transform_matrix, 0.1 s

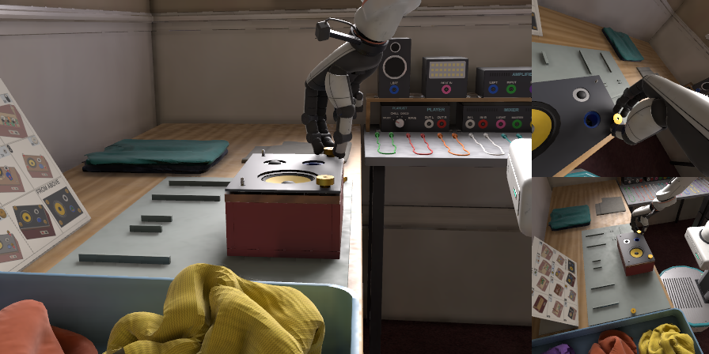R 484 -130 136, -1 0 -100, 70 -71 -1, 27, tips 21 42 177, 34 90 178, 9 91 178, -14 57 93, -30 56 84. Base. Camera 257 999 347, 29 -93 -23, -96 -29 -2
matrix: 0.714 0.700 -0.015 0.484 0.700 -0.714 -0.003 -0.130 -0.012 -0.008 -1.000 0.136; gripper: 0.027; thumb: 0.021 0.042 0.177; index: 0.034 0.090 0.178; middle: 0.009 0.091 0.178; ring: -0.014 0.057 0.093; little: -0.030 0.056 0.084
base: 0.000 0.000 0.000

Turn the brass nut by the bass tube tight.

matrix: 0.609 0.793 0.002 0.482 0.793 -0.609 0.005 -0.130 0.005 -0.002 -1.000 0.137; gripper: 0.026; thumb: 0.021 0.043 0.177; index: 0.034 0.091 0.178; middle: 0.009 0.090 0.178; ring: -0.014 0.057 0.094
